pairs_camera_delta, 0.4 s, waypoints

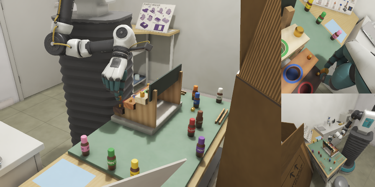R -80 7 889, 0 90 44, -33 41 -85, 4, tips 16 33 124, 16 61 125, 6 44 66, -10 42 59, -22 41 53. Base. Camera 513, 0 -90 -43

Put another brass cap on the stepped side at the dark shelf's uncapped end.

position x=+2 y=+6 z=+3 grip=-4 thumb thumb_x=+1 thumb_y=+4 thumb_z=-1 index index_x=+1 index_y=-5 index_z=-1 middle middle_x=+0 middle_y=+0 middle_z=+0 ring ring_x=+0 ring_y=+0 ring_z=+0 little little_x=+0 little_y=+0 little_z=+0
